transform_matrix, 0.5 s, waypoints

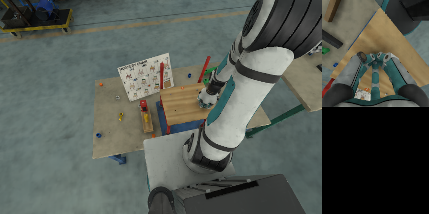R 353 -173 287, 0 -1 -100, 22 98 0, 2, tips 0 -8 145, 7 -2 145, 4 7 146, -6 8 146, -9 -2 146. Base. Head -12 62. Camera 4 172 1033, 46 -10 -88, -21 -98 0
matrix: -0.976 0.219 0.002 0.353 0.219 0.976 -0.005 -0.173 -0.003 -0.005 -1.000 0.287; gripper: 0.002; thumb: 0.000 -0.008 0.145; index: 0.007 -0.002 0.145; middle: 0.004 0.007 0.146; ring: -0.006 0.008 0.146; little: -0.009 -0.002 0.146
base: 0.000 0.000 0.000
head: -0.210 1.082

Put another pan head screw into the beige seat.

gripper: 0.008; thumb: 0.000 -0.012 0.145; index: 0.012 -0.003 0.146; middle: 0.007 0.010 0.146; ring: -0.008 0.011 0.145; little: -0.013 -0.003 0.146
head: -0.208 1.082
